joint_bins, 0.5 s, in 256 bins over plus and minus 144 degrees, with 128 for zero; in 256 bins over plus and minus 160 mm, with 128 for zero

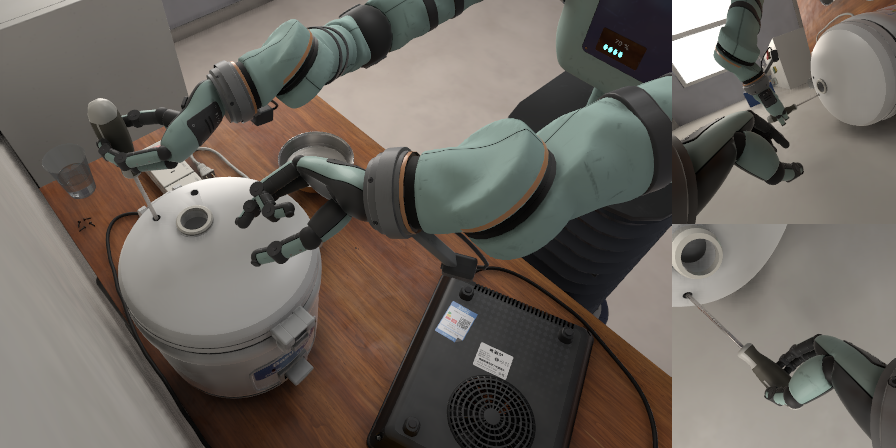R joints 66 32 -22 77 13 -67 -25, 751 -265 395, 67 -74 -10, 73 68 -8, 23, tips 12 20 105, 20 56 105, 5 55 105. L joints 127 24 -136 47 35 37 19, 723 -46 427, 85 -25 -47, 28 96 0, 15, tips 13 -20 104, 13 -59 105, 5 -37 62. Torso joints 242. Camera 834 185 778, -39 -45 -80, -76 65 1

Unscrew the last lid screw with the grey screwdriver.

124 140 124 133 148 147 112 27 128 128 128 128 128 128 128 128 128 128 128 128 128 128 128 128 48 128 128 128 128 128 128 128 128 128 128
